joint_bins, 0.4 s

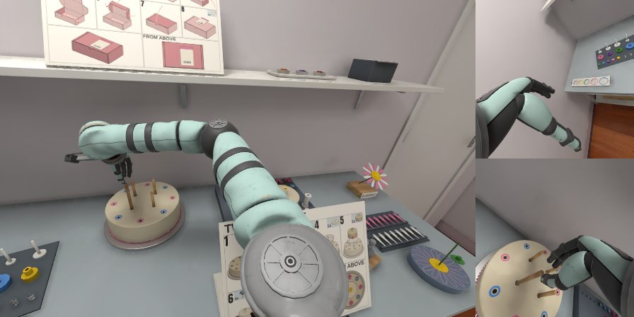R joints 86 70 -82 78 91 -98 120, 598 -434 225, 0 -2 -100, 51 -86 2, 20, tips 13 23 105, 20 56 105, 6 56 105. L joints 15 131 17 98 147 -86 48, 408 365 508, 0 0 -100, -100 0 0, 81, tips 13 10 103, 18 -89 104, 3 -90 105. Torso joints 280. Base. Head -66 27. Camera 77 -84 616, 32 -81 -48, -91 -41 8

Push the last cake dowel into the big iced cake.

128 128 128 128 128 128 128 22 128 132 128 128 123 128 128 123 128 128 128 128 128 128 128 128 255 128 128 128 128 128 128 128 128 128 128 128 128 128 128 128
